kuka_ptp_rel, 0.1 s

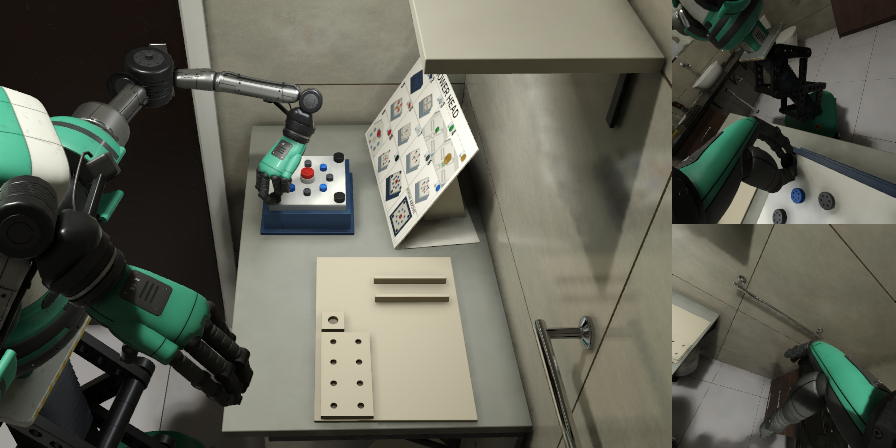R joints 131 50 -64 84 -94 115 -147, 438 -271 547, 0 0 -100, 100 0 0, 96, tips 15 -12 123, 21 106 124, 4 106 125, -13 107 122, -28 104 102. L joints 82 92 -86 87 122 -102 -123, 311 493 95, -1 0 -100, 48 88 0, 18, tips 17 -29 124, 24 -61 125, 6 -63 126, -10 -43 56, -22 -42 51. Torso joints 265. Base. Camera 665 -671 1154, -13 71 -69, 98 19 1

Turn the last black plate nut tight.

L: PTP_REL {A1 -0.44, A2 1.82, A3 0.09, A4 0.85, A5 1.79, A6 3.32, A7 4.74}
L: GRIP(19.3)
